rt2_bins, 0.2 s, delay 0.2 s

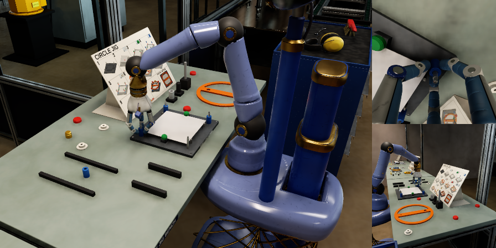R 436 134 40, 0 0 -100, 100 -1 0, 19, tips 0 -16 147, 16 9 146, -15 9 147. Base. Camera -184 1050 747, 36 -77 -53, -90 -43 0

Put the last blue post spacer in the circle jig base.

0 128 128 128 128 128 128 209 128 128 128 127 127 128 128 128 128 128 128 128
